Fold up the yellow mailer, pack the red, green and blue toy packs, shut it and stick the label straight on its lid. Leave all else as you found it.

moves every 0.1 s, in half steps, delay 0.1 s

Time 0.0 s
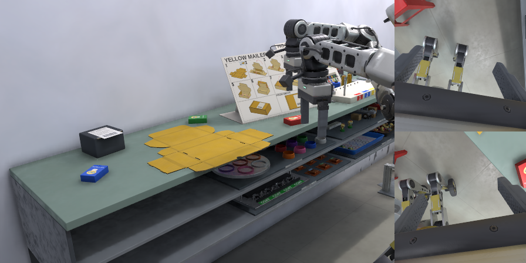C518 R580583580500600500490500600110e645544607 L573589500500600500490500600110e607547437

hold
R500498500 L500498500
R500490500e500490500 L500490500e500490500
R500480500e500478500 L500478500e500478500
R500470500e500468500 L500470500e500468500
R500462500e500462500 L500462500e500462500
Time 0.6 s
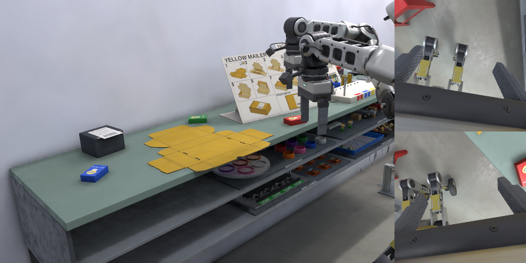C518 R580581580500600500490500600110e645541606 L573587500500600500490500600110e607544437

R500452500e500458498 L500454500e500458502
R500448500e499456496 L500448500e503456503
R500454500e500458498 L500454500e500458502
R500460500e500460500 L500460500e500460500
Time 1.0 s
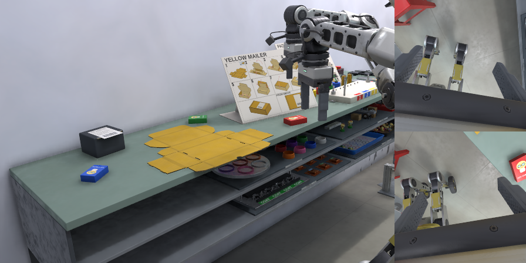C518 R580571580500600500490500600110e645532606 L573577500500600500490500600110e607535438

R500462500e500460500 L500462500e500462500
R500464500e500462500 L500462500e500462500
R500460500e500460500 L500460500e500462500
R500462500e500460500 L500462500e500460500
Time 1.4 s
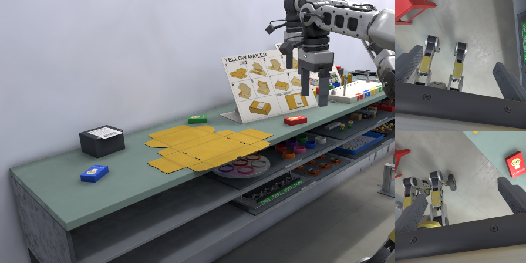C518 R580562580500600500490500600110e645524606 L573568500500600500490500600110e607527438

R500460500e500460500 L500460500e500460500
R500460500e500460500 L500462500e500460500
R500462500e500462502 L500462500e500460498
R500460500e500460502 L500460500e500460500
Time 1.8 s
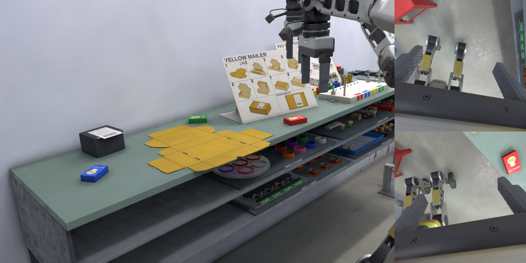C518 R580553580500600500490500600110e645515606 L573559500500600500490500600110e607518438

R500458500e500458500 L500458500e500460500
R500460500e500460500 L500462500e500460500
R500462500e500460500 L500462500e500460500
R500462500e500460500 L500460500e500460500
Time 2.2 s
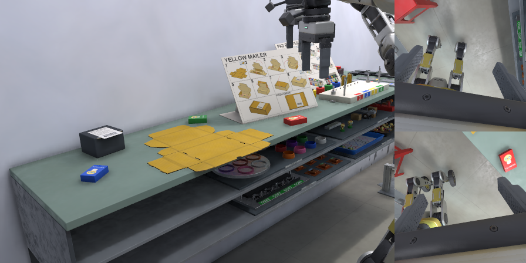C518 R580545580500600500490500600110e645506606 L573551500500600500490500600110e607509438

R500460500e500460500 L500458500e500460500
R500458500e500460500 L500460500e500460500
R500460500e500460500 L500462500e500460500
R500462500e500460500 L500462500e500460500
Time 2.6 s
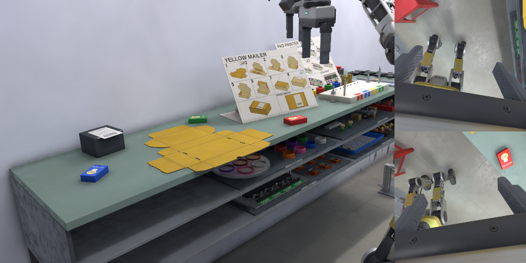C518 R580536580500600500490500600110e645497606 L573542500500600500490500600110e607500438

R500462500e500460500 L500460500e500460500
R500466500e500462502 L500464500e498462498
R500474500e501468504 L500474500e497466497
R500486500e501480504 L500486500e497478497
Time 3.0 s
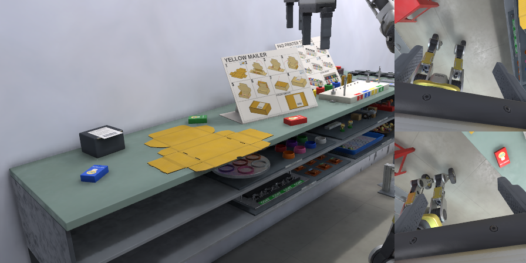C518 R580528580500600500490500600110e645489606 L573533500500600500490500600110e607492438

hold
hold
R500498500
hold
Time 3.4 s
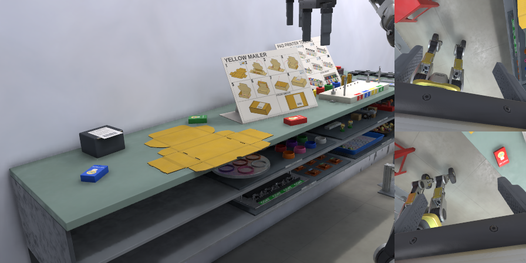C518 R580526580500600500490500600110e645486607 L573532500500600500490500600110e607489437

hold
B501500499
B505500492
B512500481
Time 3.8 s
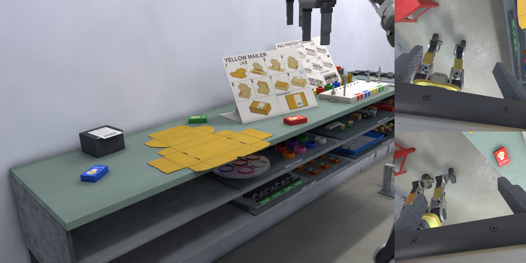C518 R580526580500600500490500600110e645486607 L573532500500600500490500600110e607489437

B520499469
B527499458
R498502502 B534499448
R500500502 L498500502 B539498439
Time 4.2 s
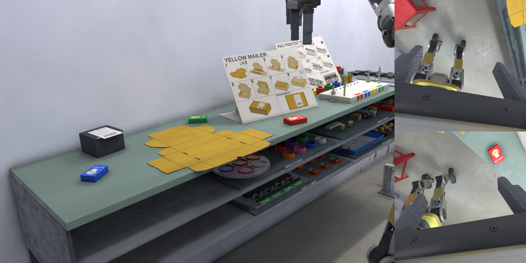C518 R580526589500600500501500600110e647486608 L564532510500600500501500600110e594489443

R500500502 B543497433
B546497428
B549497424
B550496423
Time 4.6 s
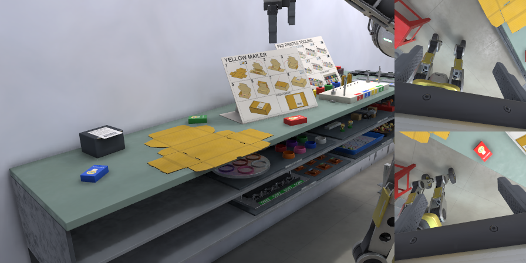C518 R582526607500600500522500598110e652486611 L550532533500600500522500598110e567489460

B549496423
B547497426
B544497430
B540497436
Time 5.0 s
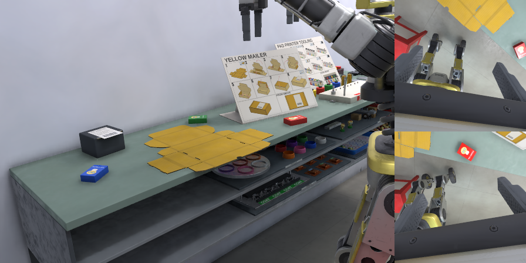C518 R589526626500600500543500590110e658486614 L541532561500600500543500590110e540489486

B536498444
B530499453
B523499464
R500498498 B516499475
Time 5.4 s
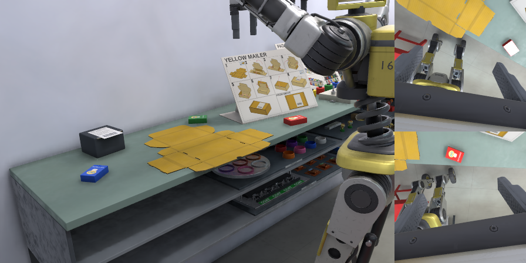C518 R596526637500600500557500582110e663486614 L538532581500600500557500582110e524489510

B508500487
R498500498 L500500498
R499498496
hold
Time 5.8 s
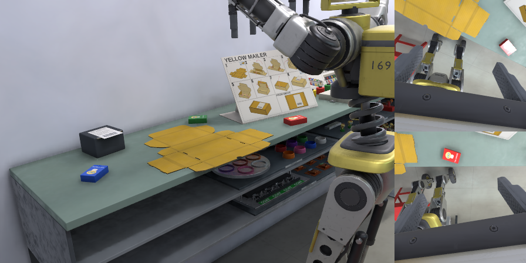C518 R598526640500600500560500580110e664486615 L538532585500600500560500580110e521489516

L500500500
hold
hold
hold
R519512531496518509460 L466516513505506497460
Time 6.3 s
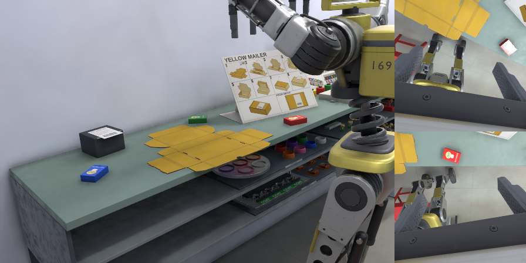C518 R598526639500600500560500580110e664486614 L538532585500600500560500580110e521489516

R540528563490538521460 L426536526510512492460
R553556587484552528464 L394560531514514489460
R555584595478558529500 L377576528514514491479e450560488
R538614584471556525500 L370588514511514496500
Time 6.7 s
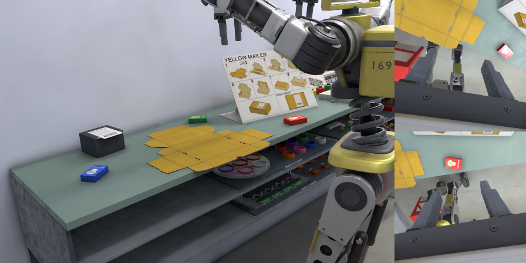C518 R605532651486599495577514563060e672498618 L524539589506600507565491575070e513497515

R516628566470548521500e520604526 L378592502510512498500
R494610538476534511500 L404582492506508499500
R481582516482520504500 L432562486502504502500
R477570507484514503500 L448550485501504504500
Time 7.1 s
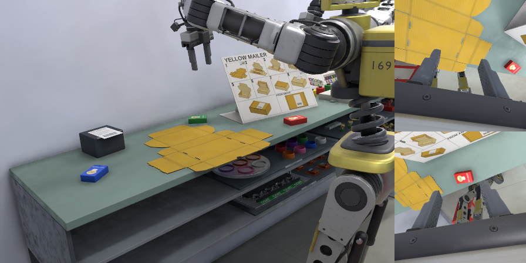C518 R609556665467593482589537527060e677519624 L499558590510599513571484568060e505510512

R475568505486512503500e482580522 L450550486500504502500
R467568501486510501500e468626523 L447556483500504502500
R454568494486506501500e452622523 L445564475498504502500
R442566486487504499500 L444568469498504502500
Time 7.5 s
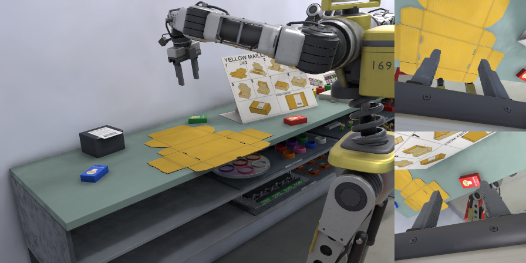C518 R603572666463590475590541514060e672538629 L487570587509599513574485566060e501517510

R434570479487502497500 L441574464497506503500
R410578464487498495500 L431594447495508503500e485542487
R389582450488492492500 L429606436493508504500
R376572437492488491500 L439596435491506504500
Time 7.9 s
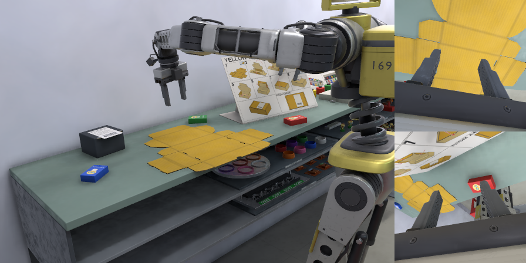C518 R588587661465587466591540509060e659555632 L474587578507599510577488563060e498526507

R374556427498484492500 L458570450493506504500
R376544418504480491500 L480534474
R379532412512478489500
R380522407518474490500
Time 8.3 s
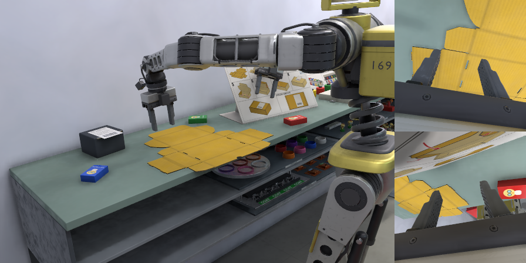C518 R561601646476589460592534519060e635567632 L465602567506600505580493560060e496533503

R385512402525472491500
R388504399533470493500
R397496403538468494500
R417490418538472496500
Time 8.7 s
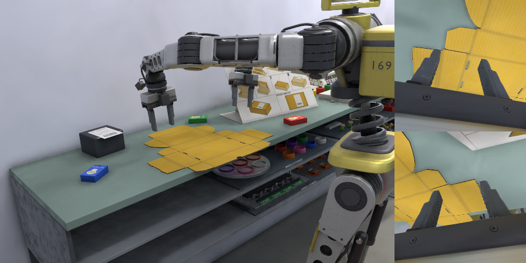C518 R535604624490596474588521543060e610569627 L464602568505600505580493560060e496533503

R440490441535478499500
R469494470519488502500
hold
R500500502500500500500
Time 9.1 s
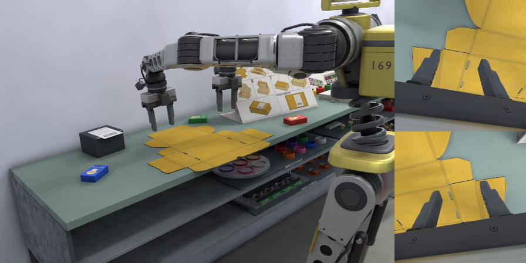C518 R522602611495600496579507561060e594566620 L464602567505600505580493560060e496533503

hold
hold
R500524500 L500524500
R498548500 L500548498
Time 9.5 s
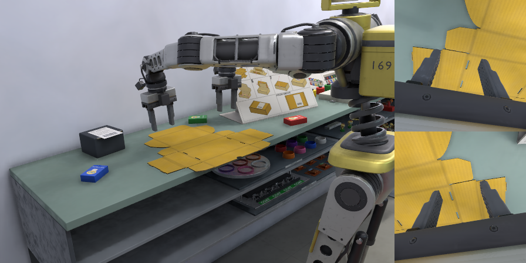C518 R522602611495600496579506561060e594566620 L465602568505600505580493560060e496533503

R496570499 L498570498500498500500
R495580497500498500500 L496580499500498500500
R495574497 L500574498
R496558499e502514491 L500558498
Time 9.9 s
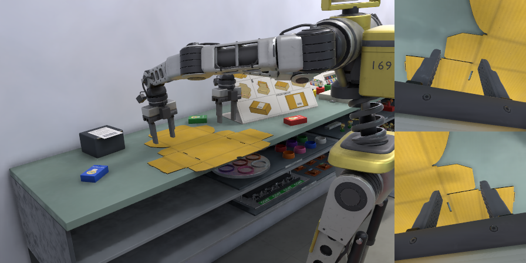C518 R521616611495600496579506561060e595571618 L464616567506600504579493561060e498541506

R500538500 L498538498
R500522500 L500522500
R500510500 L500508500
hold
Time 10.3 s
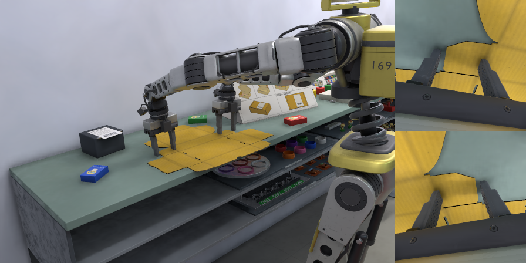C518 R521625611495600496579506561060e596573616 L464625567505600504579493561060e500547508

hold
R495504495 L507504505e499494506
R490504490 L512504508
R487504486 L517504511
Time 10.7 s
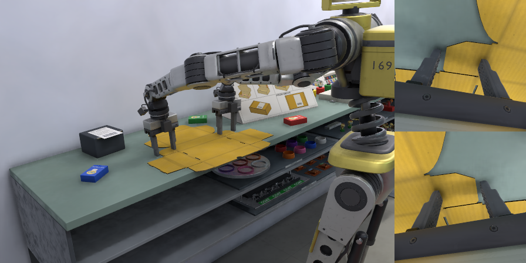C518 R521625611495600497579506561061e595573616 L464625567505600504579494561060e500546508

R485502487 L514504509
R489502488 L510502506
R492498490 L509500504
R492494491495498505500 L510494506501500496500
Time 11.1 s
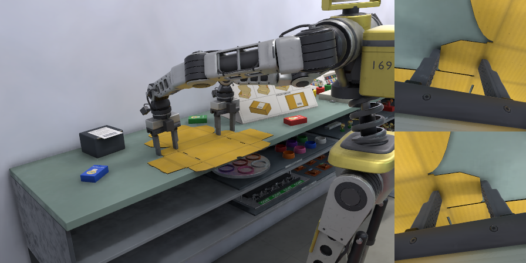C518 R519625610496600497579505561062e593573615 L466625568504600504579494561061e500546509

R492486491493500508500 L510488506505500493500
R490478492490500512500 L510480508508500488500
R490472490487498517500 L510474508511500485500
R490470490486498519500 L513470512515500483500
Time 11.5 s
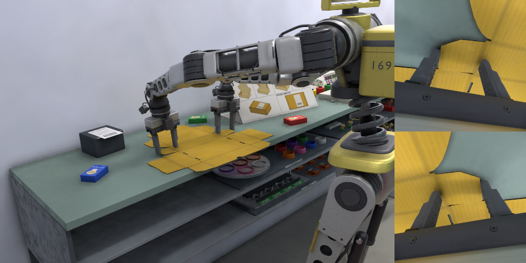C518 R519623610493600494579509561062e595573616 L466623568507600506578491561062e499545507

R487466488484500522500 L515468513516502480500
R484466485482500522500 L519468514518502478500
R482466483482500522500 L522468516518502478500
R477468480484498520500 L525472519517502476500
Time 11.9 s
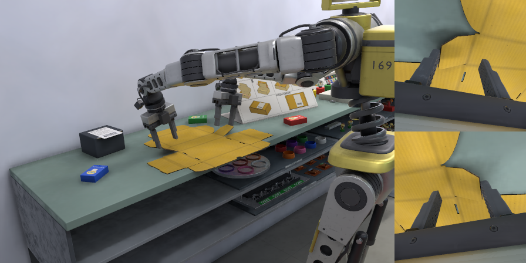C518 R518616609480597485577525559062e600574619 L467616569519597516576476560062e497544504

R475472477484498520500 L527474521515500476500
R470476476482500522500 L532478524516500478500
R470484476482500522500 L534484525516502478500
R470492474484500520500 L534492525516502478500
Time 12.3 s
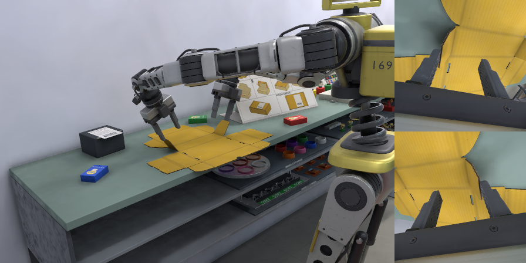C518 R514609606467591475572542556060e602575619 L471609572532591526572459556060e497544503

R467500472485500516500 L534502525512500481500
R468512474488498513500 L532512526509500486500
R472522475491500508500 L532522524508502490500
R477534480495500503500 L527534519
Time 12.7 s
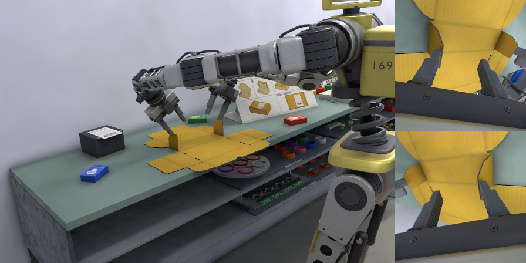C518 R507606600456583467565555552058e601577617 L477606577543584534566446552058e498546503

R475526481 L523526520503500497500
R480526484500500502500 L519524514
R485530489 L517530511e506512511
R490530492 L510532508e507508513
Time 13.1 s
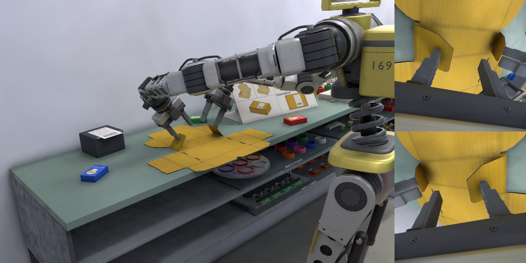C518 R503612596455582465565557550060e599580613 L482612581545582535565443550059e499550505

R495528495 L505528505
R498522498 L502520502
R500510500 L500510500
R508482507503500495500 L492484493495500505500
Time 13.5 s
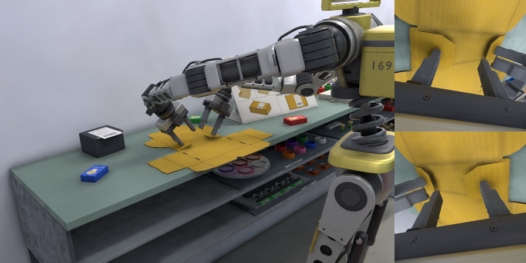C518 R501618595455582465565557550059e598581611 L484618582545582535565443550059e501552507

R515458513508500490500 L483458487490500510500
R527436521515500483500e490460531 L471436480487500517500
R540432522518500478500 L467432468482500522500
R557454506517500476500 L480454447481500525500
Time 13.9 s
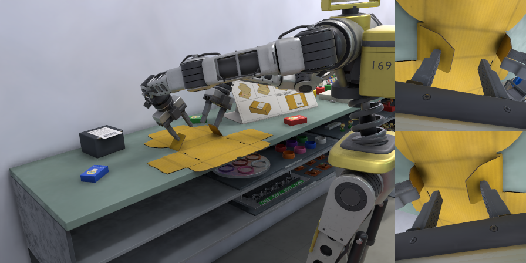C518 R505610598461587470569549554060e597577615 L481610579539587530569451553060e498546504

R572484481517500476500 L502482424482500522500
R579506458514500481500 L519506410485500517500e477462413
R581518450513500483500 L529516408489500515500
R582524445511500483500 L534522409489500515500
